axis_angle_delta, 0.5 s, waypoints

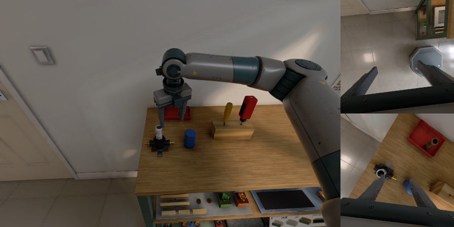R 600 -63 152, 21 -1 -98, 33 -94 8, 80. L 343 477 287, 0 0 -100, 0 -100 0, 128. Base. Head -6 36. Camera 142 -8 522, 81 -9 -58, -10 -99 0

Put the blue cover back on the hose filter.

right position: -0.8 -7.7 -1.8; rotation: -0.09 0.47 0.88 23.7
left position: 0.0 0.0 0.0; rotation: 0.62 -0.79 0.02 0.1
base: 0.0 0.0 0.0
head: 0.2 0.0
